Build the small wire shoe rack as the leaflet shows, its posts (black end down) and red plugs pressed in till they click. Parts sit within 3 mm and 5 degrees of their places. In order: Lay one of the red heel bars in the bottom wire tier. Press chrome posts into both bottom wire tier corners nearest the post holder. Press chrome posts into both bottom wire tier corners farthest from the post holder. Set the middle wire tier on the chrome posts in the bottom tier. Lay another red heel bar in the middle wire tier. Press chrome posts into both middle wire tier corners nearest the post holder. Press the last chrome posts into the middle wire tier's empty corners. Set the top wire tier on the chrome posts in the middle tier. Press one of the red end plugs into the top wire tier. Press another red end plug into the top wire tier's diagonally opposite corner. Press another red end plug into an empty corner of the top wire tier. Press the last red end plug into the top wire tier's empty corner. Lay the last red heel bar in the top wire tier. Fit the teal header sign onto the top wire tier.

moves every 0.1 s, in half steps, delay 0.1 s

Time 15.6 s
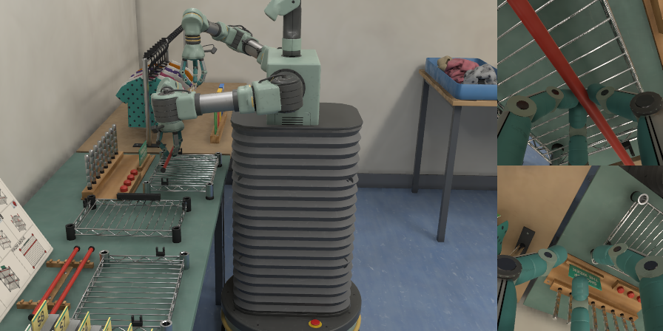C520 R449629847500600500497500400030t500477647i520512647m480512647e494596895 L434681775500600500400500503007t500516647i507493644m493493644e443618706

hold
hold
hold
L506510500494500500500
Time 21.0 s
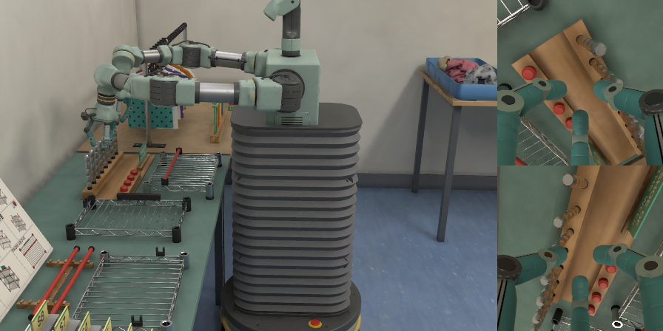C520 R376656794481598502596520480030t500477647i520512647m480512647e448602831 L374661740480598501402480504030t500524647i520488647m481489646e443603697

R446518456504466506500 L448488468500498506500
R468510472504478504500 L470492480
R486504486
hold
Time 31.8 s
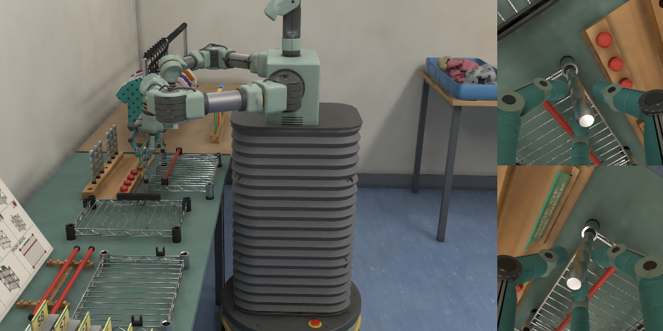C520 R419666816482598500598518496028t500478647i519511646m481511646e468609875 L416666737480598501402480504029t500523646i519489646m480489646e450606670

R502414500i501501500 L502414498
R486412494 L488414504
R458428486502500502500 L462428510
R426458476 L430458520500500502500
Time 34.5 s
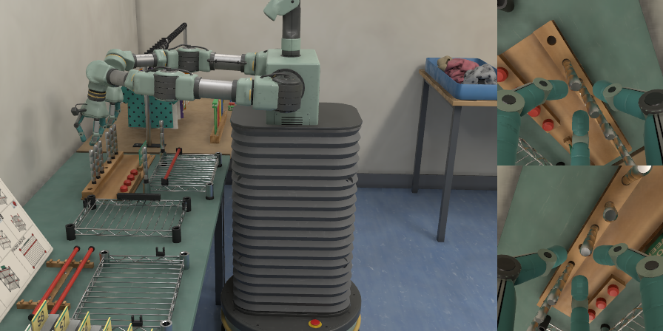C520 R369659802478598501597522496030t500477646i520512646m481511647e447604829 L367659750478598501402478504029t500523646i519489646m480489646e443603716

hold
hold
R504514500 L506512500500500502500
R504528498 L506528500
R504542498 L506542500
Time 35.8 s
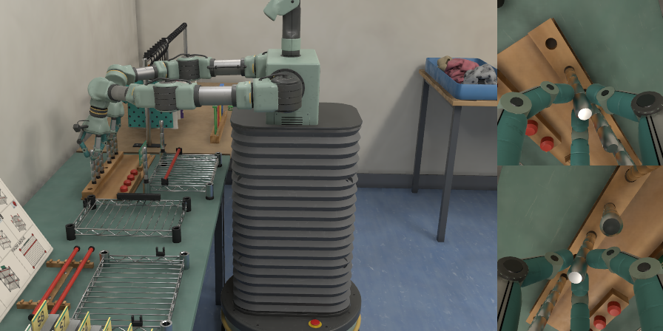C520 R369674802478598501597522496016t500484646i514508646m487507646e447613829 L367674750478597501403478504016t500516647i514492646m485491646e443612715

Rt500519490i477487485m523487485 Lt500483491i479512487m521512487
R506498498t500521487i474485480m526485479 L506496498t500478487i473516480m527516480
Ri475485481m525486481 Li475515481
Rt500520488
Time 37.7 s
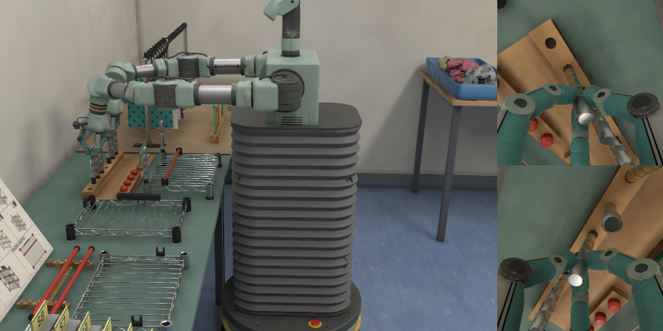C520 R369668802478598501597522496009t500487645i512507645m490506645e447608829 L367669750478597501403478504010t500512645i511494645m488493645e443607715

R508412498 L508390498
R516408500 L520376496
R528408502 L536374496
R546432504500500498500 L562396492500500498500
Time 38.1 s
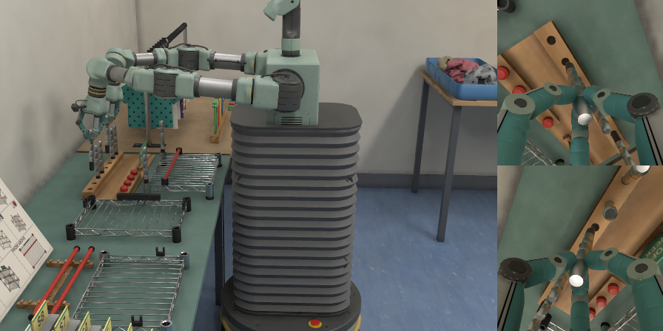C520 R369656801478598501597522496009t500487645i512507645m490506645e448602830 L367654750477597501403477504010t500512645i511494645m488493645e443599715

R564460506e514486558 L582424488e506458418
R578486506 L600448484
R592498510500500498500 L614456482500500498500
R602502510 L628458482
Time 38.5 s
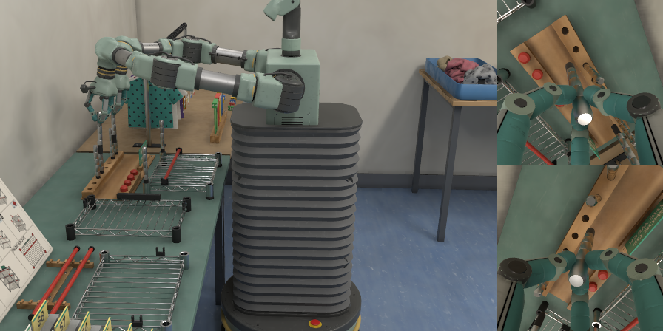C520 R379648802478598501598522496009t500487645i512507645m490506645e451597843 L381639748478598501403478504010t500512645i511494645m488493645e445589697

R610502512 L638456482
R612502512500498496500 L644456482500500496500
R612502512 L642454482
R612504510 L642454482
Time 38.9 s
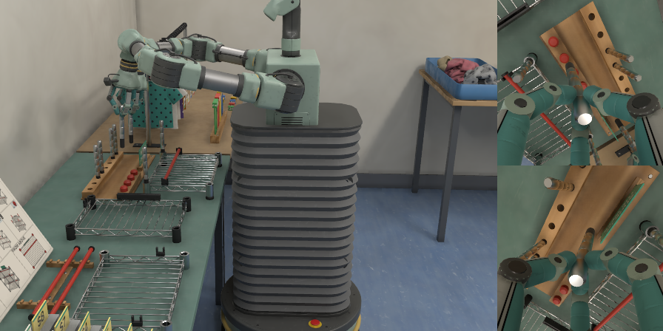C520 R394649804479598501598521496009t500487645i512507645m490506645e456598854 L399633745478598501403478504010t500512645i511494645m488493645e448585685

R612504510500500496500 L640454482500500496500
R612504510 L642454482
R612504512 L642456482500498496500
R610504512 L640464482500498496500
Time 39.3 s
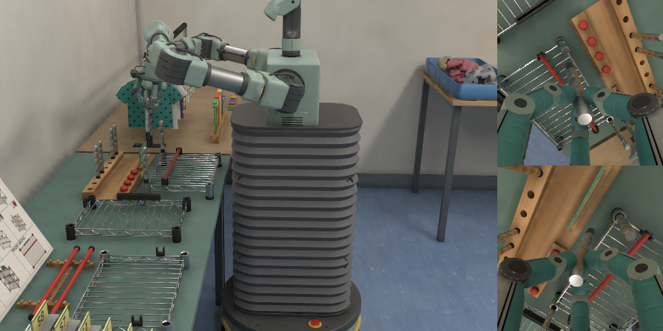C520 R412650806480598501598520496009t500487645i512507645m490506645e461598865 L422626742479598501402479504009t500512645i511494645m488493645e453579675

R610504512500500496500 L638488482e510502476
R610504510 L624522484500500494500
R610504510 L590570488
R608504510 L552608494
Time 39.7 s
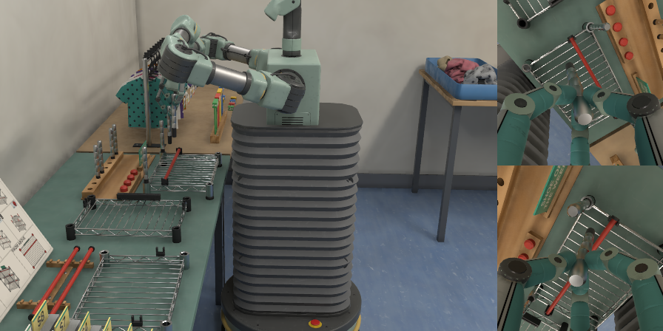C520 R432651808481598501598519496009t500487645i512507645m490506645e468599874 L447624739480598500402480503009t500512645i511494645m488493645e455580670

R600502510 L522628498
R588502508500500496500 L510628500500500496500
R570500508 L504606500
R552500504 L504576500
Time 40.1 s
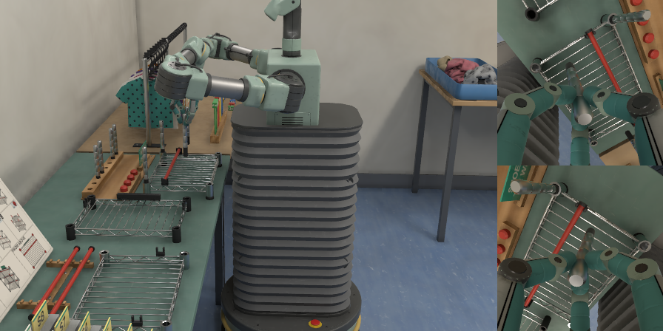C520 R448652810482598501598518496009t500487645i512507645m490506645e471600878 L451644739483598500402483503009t500512645i511494645m488493645e452594670

L502542500
L502518500
hold
hold
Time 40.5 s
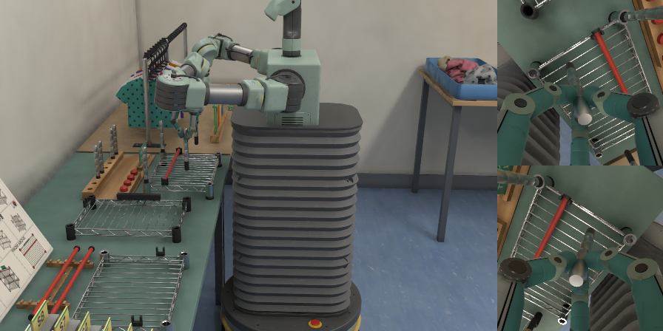C520 R453652810483599501598517496009t500487645i512507645m490506645e472601879 L451652739483599500401483503009t500512645i511494645m488493645e451598670

hold
Ri476484482m525487482
hold
R502498498 L500496498
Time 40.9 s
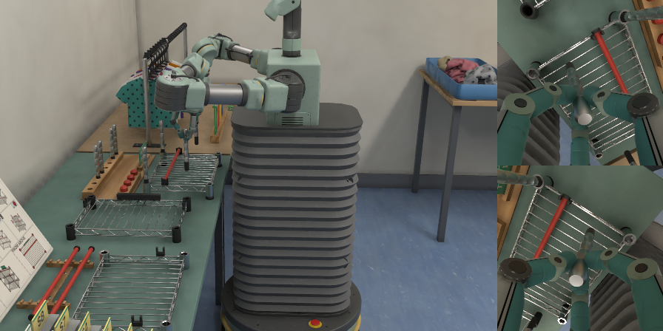C520 R453652810483599501599517496009t500487645i512507645m490506645e472601879 L451652739483599500401483503009t500512645i511494645m488493645e451598670

L498496500
hold
hold
Li475513482
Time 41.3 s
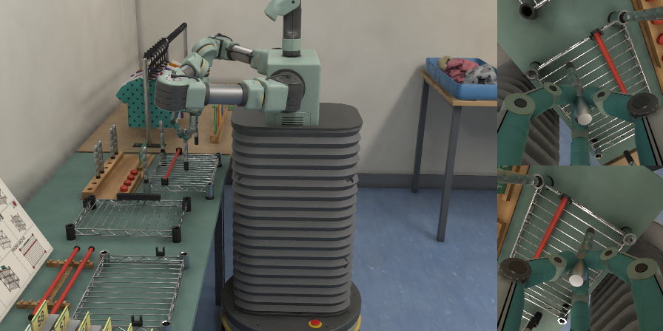C520 R453652810483599501599517496009t500487645i512507645m490506645e472601879 L450652739483599500401483503009t500512645i511494645m488493645e451598670

hold
L502498498
B499500500
B490500499
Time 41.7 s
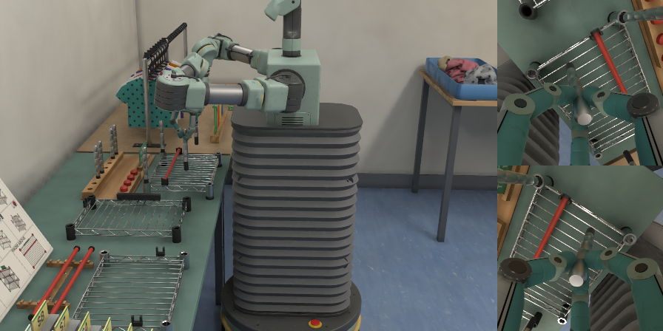C520 R453652810483599501599517496009t500487645i512507645m490506645e472601879 L450652739483599500401483503009t500512645i511493645m488493645e451598670

R502498498 B475501499
B460501498
B452502497
B454502497
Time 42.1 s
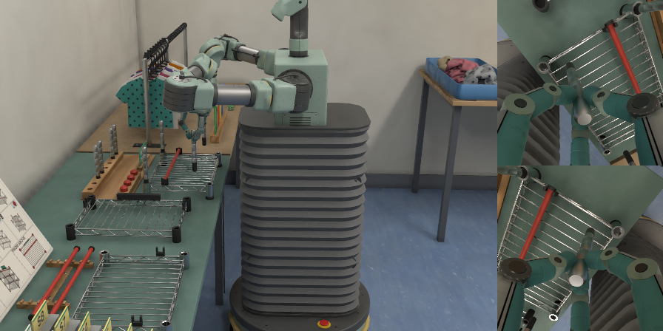C520 R467652810483599501598517496009t500487645i512507645m490506645e486600878 L464652738483599500402483504009t500512645i511493645m488493645e464598669

B466501498
hold
hold
hold
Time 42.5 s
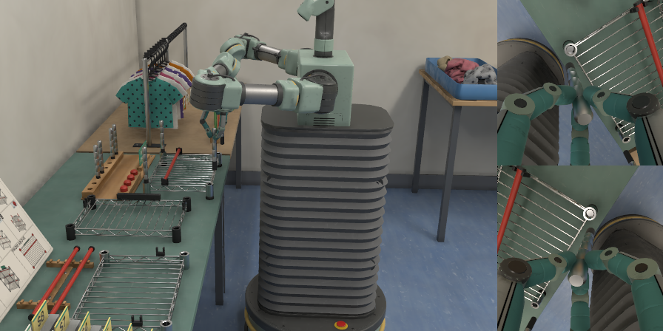C520 R478651809482598501598518495009t500487645i512507645m490506645e496601878 L474651738482598501402482504009t500512645i511493645m488493645e473598669

hold
hold
hold
hold
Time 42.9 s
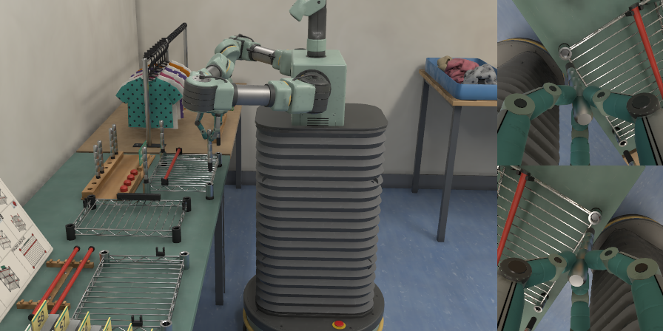C520 R475652809483599501598517495009t500487645i512507645m490506645e495601878 L472652738483599501402483504009t500512645i511493645m488493645e472598669

hold
R496500500 L496500500
hold
hold
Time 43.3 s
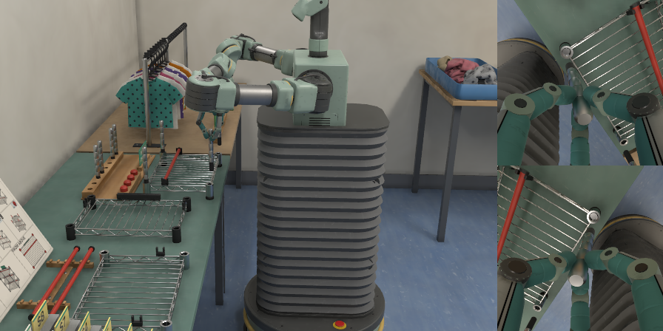C520 R475652810483599501598517495009t500487645i512507645m490506645e495601878 L472652738483599501402483504009t500512645i511493645m488493645e472598669

hold
R502510506 L502512490
R498526514502500502500 L498528482
R496540522 L494542474502500502500
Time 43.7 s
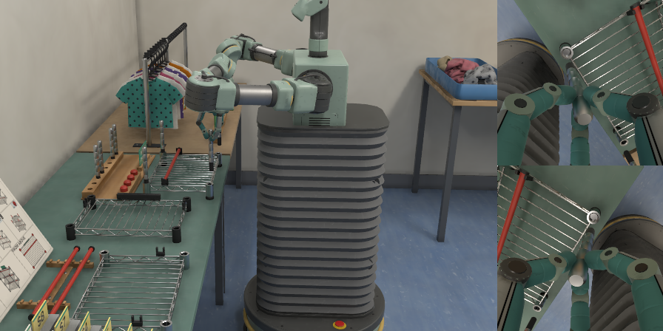C520 R475654810483599501598517495009t500487645i512507645m490506645e496602878 L472654737483599500402483504009t500512645i511493645m488493645e473599668

R496542522502498502500 L494544474
R498536516 L498538480
R500530510 L500530488
R500524502500500502500 L502524496
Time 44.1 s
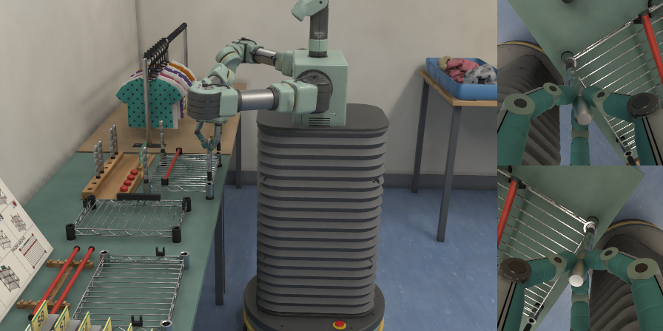C520 R474661814482598502598518496009t500487645i512507645m490506645e498606881 L471661734482598501402482504009t500512645i511493645m488493645e474604664

R502522500 L502520500
L502514500
hold
R502500500
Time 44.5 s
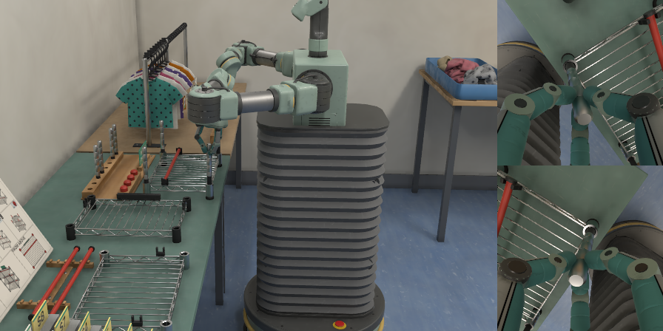C520 R474664814482598502598518496009t500487645i512507645m490506645e498608881 L471664734482598501402482504009t500512645i511493645m488493645e474606664

hold
hold
R502504498t500529480i465479468m534482469 L502504500t499472479i466520468m536520467
R502514498t500533474i461477460m538479461 L502516500t499467474i462522460m539522459
R502526498i461477459 L502526500t499467474i462522459m540523458
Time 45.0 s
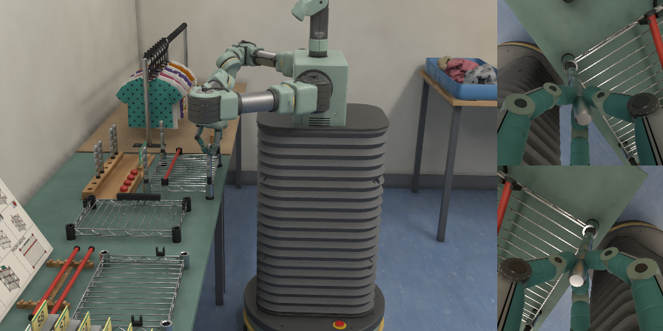C520 R474665814482598502598518496009t500488645i512507645m490506645e498608881 L471665734482598501402482504009t500511645i511494645m489493645e474607664

R502530500m538479460 L502532498t499468475
R502530500 L502530498t499468475
R502528500 L502526498
R502528500 L502528498
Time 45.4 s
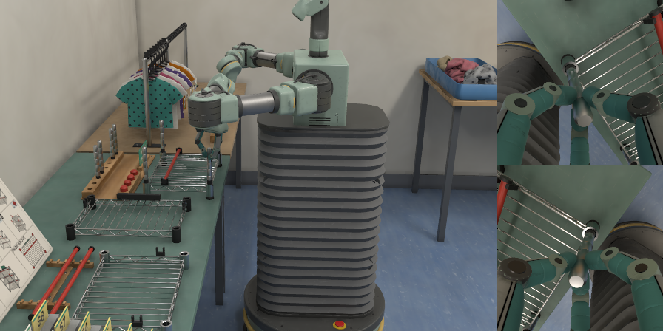C520 R474668814481598502598519496008t500488644i512506644m491506644e498611881 L471668734481598502402481504008t500511645i510494644m489493644e474609663

R502526500i461478461m537478460 Lt500467474i462522460m539523460
hold
hold
hold
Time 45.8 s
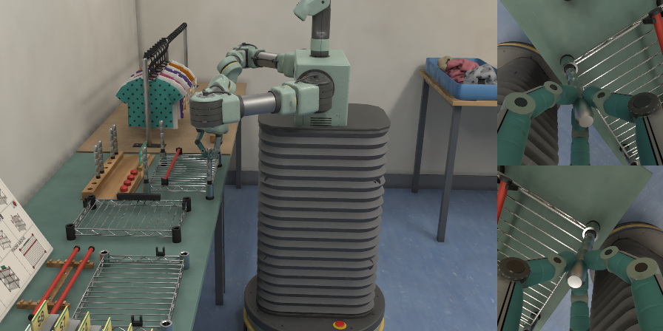C520 R474668814480598502598520496008t500487644i512506643m491504643e498611881 L471668734481598502402481504008t500512645i511496643m489494644e474610663

Rm537480462
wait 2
R502518500t500519489i477487484m522488484 L502518498t500481489i477512484m523513484
R502514500t500499500i499500500m501500500 L502514498t500501500i499500500m501500500
R502510500t500499500i500501500m499501500 L502510498t500501500i501499500m499499500
R502508500t500498499i501501500m498501500 L502508498t500501499i502499500m499498500
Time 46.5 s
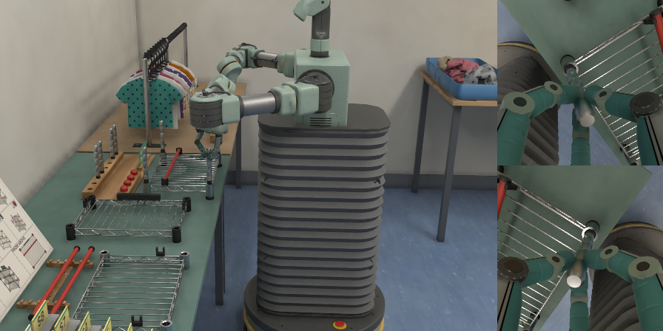C520 R474668814481598502598519496011t500484645i513506644m490504643e498611881 L471668734482598502402482504011t500514645i512495644m487494644e474610663

R502500500t500498499i502501500m498502500 Lt500502499i502498500m498499500
Rt500497500m498501500 Lt500506501i504497501m496498501
Rt500499501 Lt500507502i506495502m494497502
Ri501500500
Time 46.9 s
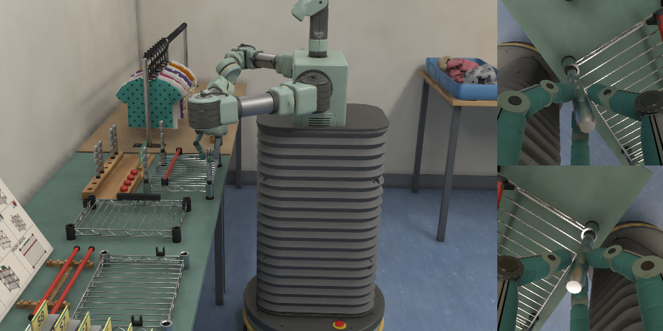C520 R474669814482598502598518496017t500482645i515507644m487507644e498611881 L471669734482598501402482504022t500520646i516492645m483490645e474610663

Rt500498501i502502501m496502501 L502496500t500503501m497498501
Rt500496501i503503502m495503502 Li502498501
R502490500t500496501i503503502m495504502 L502490500t500501500
R502476500t500497501m496503502 L502478498
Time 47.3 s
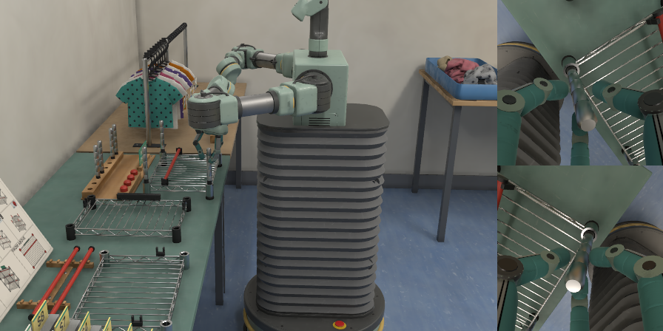C520 R474669814482598502598518496025t500479646i518510646m483509645e498611881 L471669734482598501402482504029t500522647i519489646m480489646e474610664

R502460500i502502501 L502460498
R502446498 L502446498
R502428498500498500500t500496500i504502500m497502500 L502430500500502500500t500503500i503498500m497499500
R500408498500496500500i503502500 L502414500500504498500
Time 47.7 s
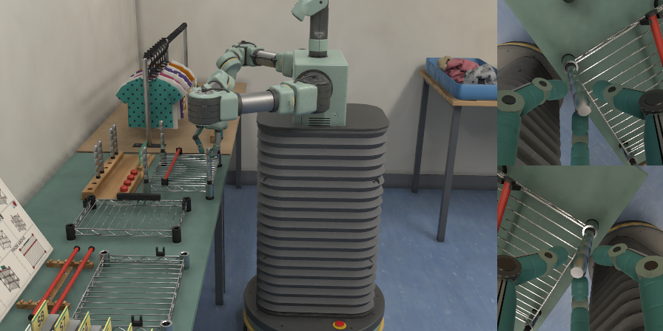C520 R474663814482598502598518496029t500477646i520511646m481511646e498608881 L471663734482598501402482504030t500523646i520489646m480488646e474607663

R484402500500492500500 L504408514500510494500m498499500
R456412500500486502500 L510412538500520488500
R422440501498480502500 L519434570500526486500
R390476501498478502500 L525460598500528484500
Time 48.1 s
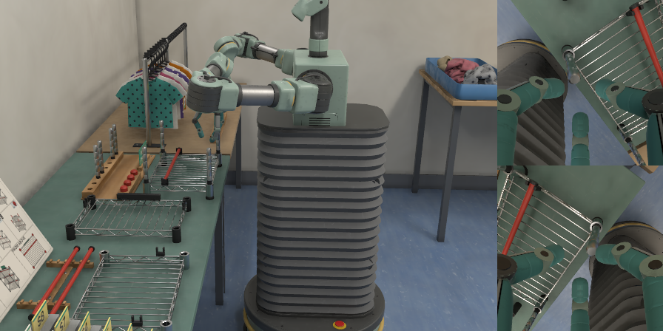C520 R468647814481598500598519503035t500474646i522513646m478513646e498598880 L472648738487599503402487513035t500526646i523487646m478487646e473596668

R372502503498480502500 L531484616500528484500
R364518505498482504500 L533494624498528484500
R362520505498482504500 L535498626498528486500
R362522503498480504500 L535498624498528486500
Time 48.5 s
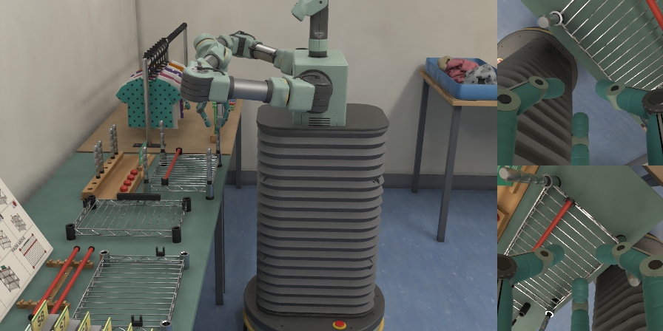C520 R447649814481598497597519513035t500474646i522513646m478513646e494599876 L477646758497600503404496529036t500526646i523487646m478487646e467594688

R362522501498480504500 L535498624500526486500
R362522501498480504500 L535498624500526486500
R362522501498482504500 L535498624500526486500
R362522501498482506500 L535498624500526486500
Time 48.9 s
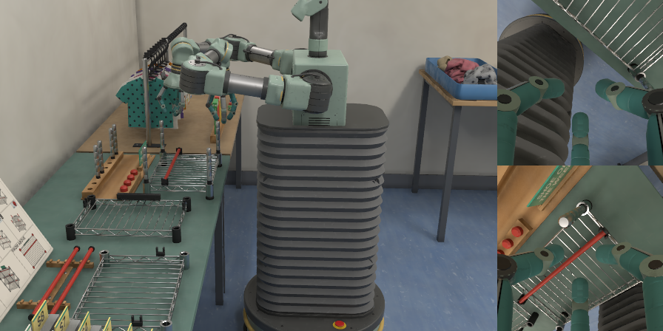C520 R424652815480598493595521524035t500474646i522513646m478513646e486601867 L482646779505600501410504543036t500526646i523487646m478487646e465594710

R364522501498482506500 L533498620500526486500
R368522501500482506500 L533498614500526488500
R384518501500484504500 L529498600500522488500
R406516499500486504500 L523498578500518492500
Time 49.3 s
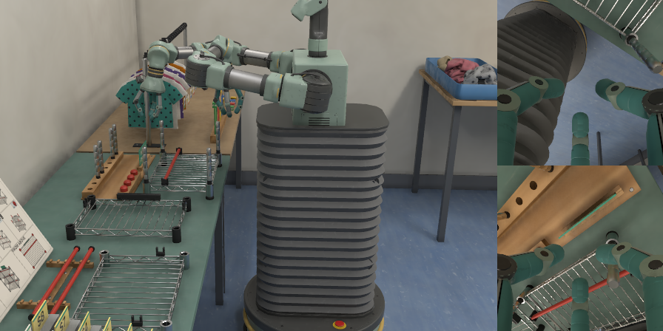C520 R402656815480597490592523533035t500474646i522513646m478513646e477603852 L488646798513599499417511555036t500526646i523487646m478487646e468593730

R438510499 L517498552500512494500
hold
L506498510
R500496498
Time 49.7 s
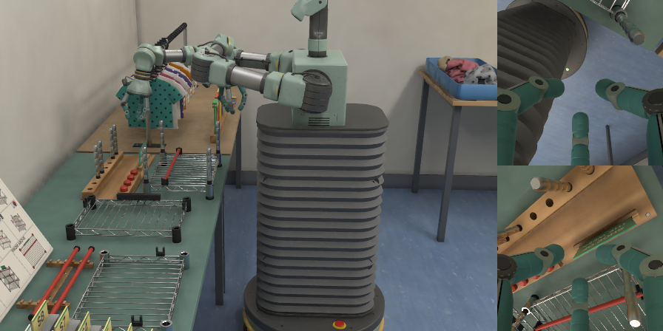C520 R393658815479597489590524536035t500474646i522513646m478513646e474603843 L489646805516599498421514560036t500526646i523487646m478487646e471593737

hold
R502496498500500500500
hold
hold
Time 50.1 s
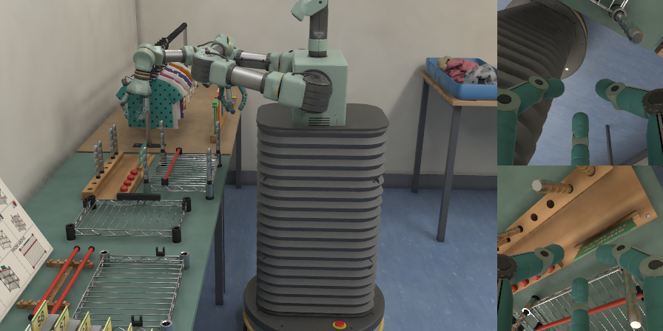C520 R393658815479597489590524536035t500474646i522513646m478513646e474603842 L489646805516599498421514560036t500526646i523487646m478487646e471593737

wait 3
R506498498 L502496496
hold
R506496498
hold
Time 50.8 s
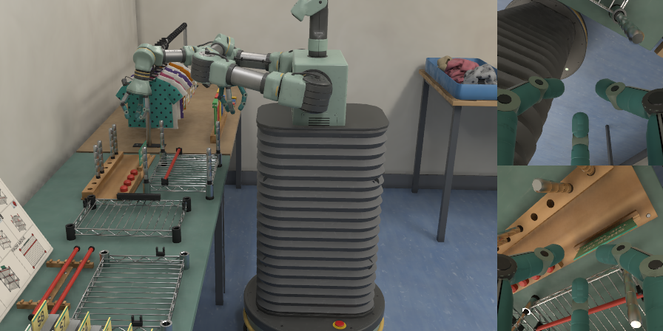C520 R393658815479597489590524536035t500474646i522513646m478513646e474604843 L489646805516599498421514560036t500526646i523487646m478487646e471593737

hold
B501502503
B504508513
R504498496 L502498496 B508518528
B512527544
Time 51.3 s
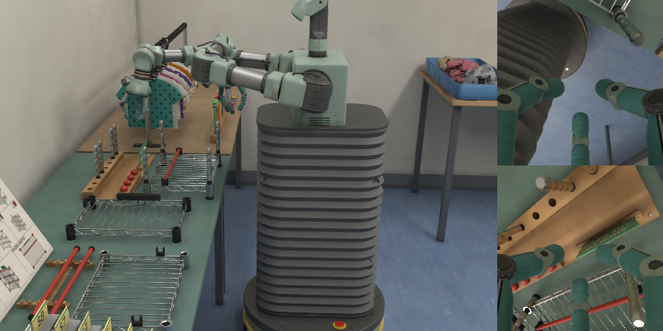C520 R392657811479597488589524538035t500474646i522513646m478513646e469603836 L488646802515599498420514558036t500526646i523487646m478487646e470593730

B516536556
B519542566
B520547573
B520549577
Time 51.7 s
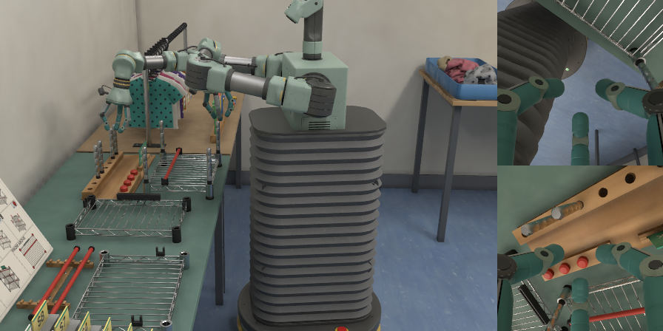C520 R378658764482597485582523553035t500474646i522513646m478513646e450603801 L474646772516599501411514544036t500526646i523487646m478487646e469593696

B520549577
B519547574
B518542568
B516536558
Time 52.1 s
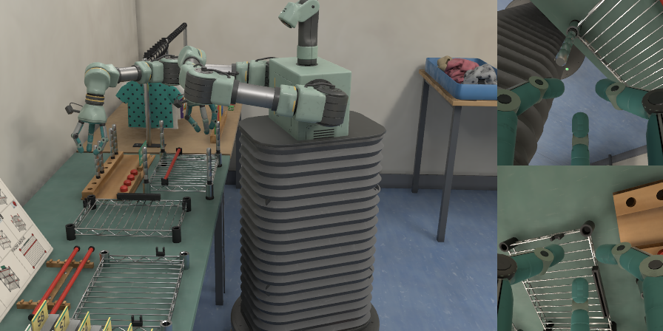C520 R373658711485597482570523567035t500474646i522513646m478513646e438603767 L467646737515599504404514526036t500526646i523487646m478487646e474593667

B513529546
B509520531
B504510516
B504504509
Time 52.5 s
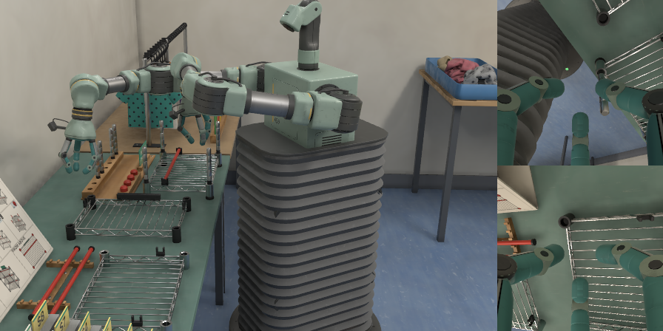C520 R376658672487597481560523576035t500474646i522513646m478513646e432603737 L465646710514599507402513513036t500526646i523487646m478487646e482593643

B509505516
B519510531
B527517546
B535523558
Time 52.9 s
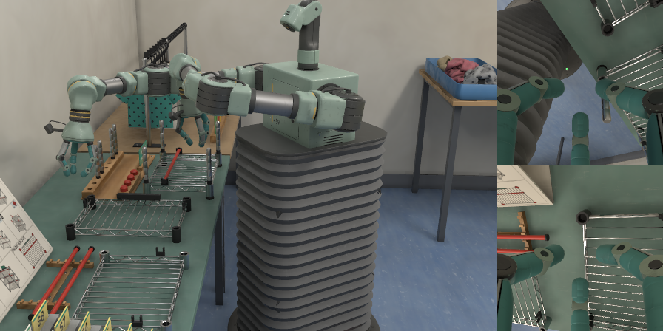C520 R376657658488597478555525580035t500474646i522513646m478513646e427604718 L462646702514599506401513506036t500526646i523487646m478487646e484593629

B540527568
B544529575
B545530578
B544530577
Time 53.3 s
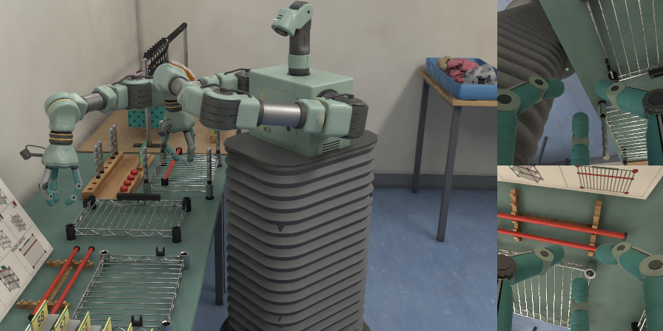C520 R381658603493597478538523589035t500474646i522513646m478513646e418603673 L457646663512599510402514487036t500526646i523487646m478487646e493593598

B541528573
B538525566
B533521556
B525516543
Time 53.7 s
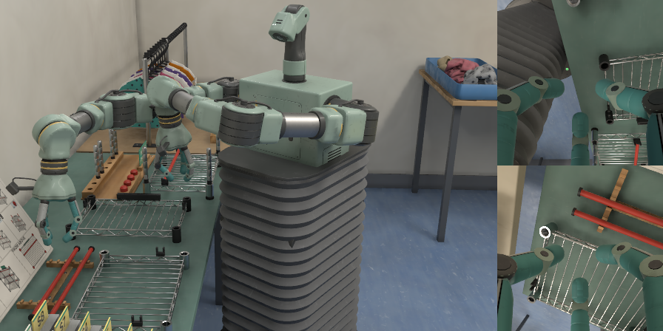C520 R395658558497597477522523595035t500474646i522513646m478513646e418603640 L459646630510599512406514469036t500526646i523487646m478487646e504593576

B516511529
B508505513
hold
hold
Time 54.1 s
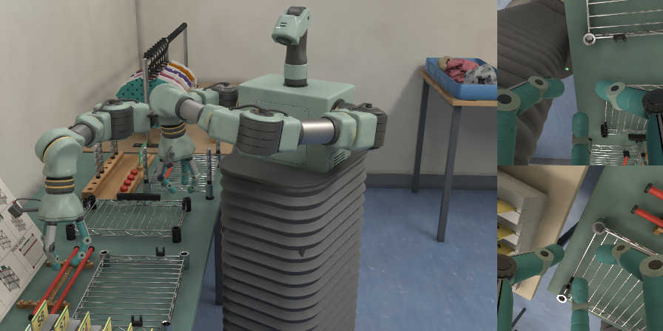C520 R406658536499597477513523596035t500474646i522513646m478513646e420603620 L462646614509599513409514461036t500526646i523487646m478487646e512593564

hold
hold
hold
hold
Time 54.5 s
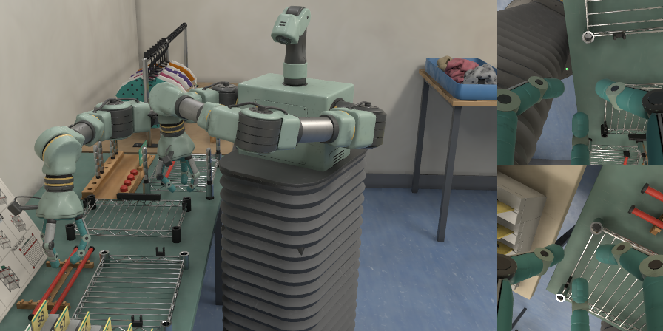C520 R404658537499597476513524596035t500474646i522513646m478513646e420603620 L461646615509599512409514461036t500526646i523487646m478487646e511593565

hold
hold
hold
hold
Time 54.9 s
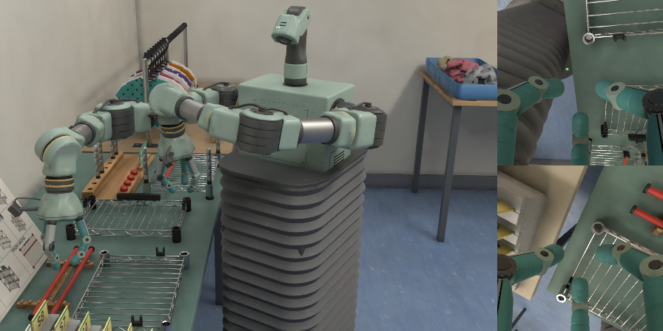C520 R405658537499597476513524596035t500474646i522513646m478513646e420603620 L462646615509599513409514461036t500526646i523487646m478487646e511593565

hold
hold
R504512502 L503518501
R504528502 L502542503
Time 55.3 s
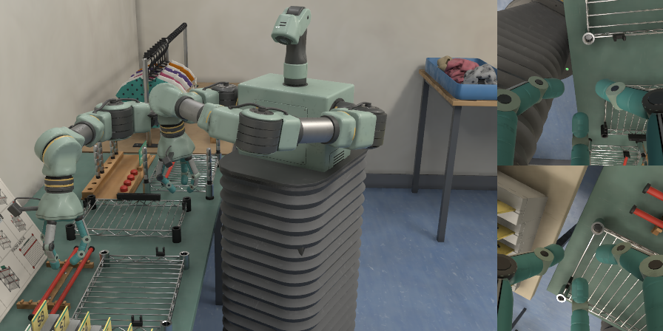C520 R405658537499597476513524596035t500474646i522513646m478513646e421604620 L462646615509599513409514461036t500526646i523487646m478487646e511593565

R503552505 L502576503
R502570503 L502600503
R502586503 L502618503
R502592503 L502624503
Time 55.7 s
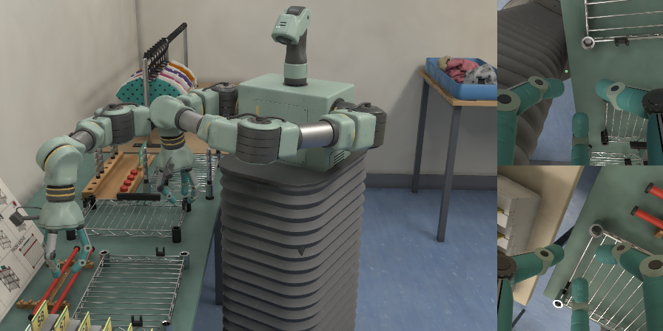C520 R405667537499597476513524596035t500474646i522513646m478513646e420610620 L461659615510599513409514461036t500526646i523487646m478487646e510603564

R504588502498498501500 L502624503
R505580504 L502616503
R505564504 L502596503
R505546504 L503570501
